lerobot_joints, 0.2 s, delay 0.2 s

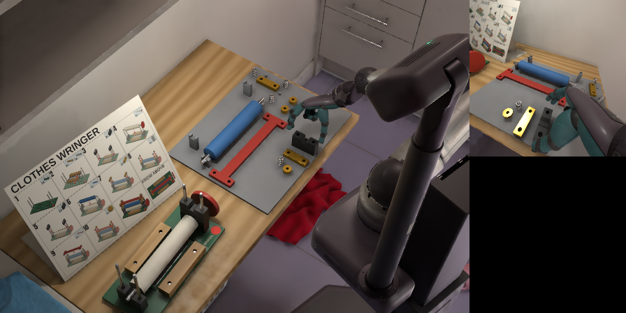R joints 88 73 65 111 -36 30 -26, 441 -109 80, -14 42 -90, 95 31 0, 85, tips 15 -3 124, 24 97 126, 7 97 125, -10 40 66, -21 39 59. Torso joints 710. Base. Camera -411 837 1534, 49 -39 -78, -62 -78 0
{"j1.pos": 87.9, "j2.pos": 73.2, "j3.pos": 65.4, "j4.pos": 111.1, "j5.pos": -35.9, "j6.pos": 30.1, "j7.pos": -25.9, "grip.pos": 89, "thumb_x.pos": 14.9, "thumb_y.pos": -3.4, "thumb_z.pos": 124.3, "index_x.pos": 23.8, "index_y.pos": 96.7, "index_z.pos": 125.6, "middle_x.pos": 6.6, "middle_y.pos": 96.7, "middle_z.pos": 125.3, "ring_x.pos": -9.8, "ring_y.pos": 39.9, "ring_z.pos": 65.7, "little_x.pos": -21.1, "little_y.pos": 39.3, "little_z.pos": 59.4, "t1.pos": 709.6, "forward.pos": 0.0, "left.pos": 0.0, "turn_left.pos": 0.0}

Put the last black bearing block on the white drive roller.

{"j1.pos": 86.6, "j2.pos": 76.2, "j3.pos": 62.1, "j4.pos": 110.0, "j5.pos": -37.5, "j6.pos": 27.8, "j7.pos": -27.6, "grip.pos": 89, "thumb_x.pos": 15.0, "thumb_y.pos": -3.1, "thumb_z.pos": 124.2, "index_x.pos": 23.8, "index_y.pos": 96.9, "index_z.pos": 125.6, "middle_x.pos": 6.5, "middle_y.pos": 96.6, "middle_z.pos": 125.1, "ring_x.pos": -9.9, "ring_y.pos": 40.1, "ring_z.pos": 65.5, "little_x.pos": -21.3, "little_y.pos": 39.3, "little_z.pos": 59.1, "t1.pos": 709.6, "forward.pos": -0.1, "left.pos": 0.0, "turn_left.pos": 0.0}
